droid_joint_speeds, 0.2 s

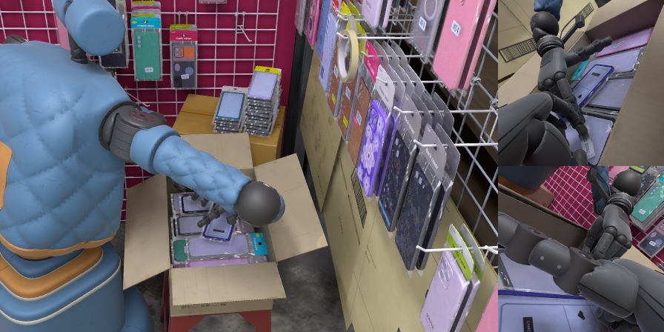R joints 91 82 -112 117 -40 32 80, 408 -269 555, 4 28 -96, 10 95 28, 44, tips 125 10 37, 29 101 125, 6 41 65, -13 37 59. L joints 67 7 -84 112 32 -65 24, 393 -156 578, 2 -9 -100, -27 96 -9, 8, tips 17 -34 107, 26 -73 122, 6 -44 73, -13 -41 65. Torso joints 93. Camera -500 -1155 1684, 61 52 -60, 68 -73 6

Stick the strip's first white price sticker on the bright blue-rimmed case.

[-0.01, 0.00, 0.00, -0.01, 0.01, 0.00, -0.01, 0.55, 0.000, 0.000, 0.000, 0.001, -0.005, 0.002, 0.000, 0.000, 0.000, 0.000, 0.000, 0.000, 0.01, 0.00, 0.01, 0.01, 0.01, -0.01, 0.00, 0.91, 0.000, 0.000, 0.000, 0.000, 0.000, 0.000, 0.000, 0.000, 0.000, 0.000, 0.000, 0.000, 0.000]
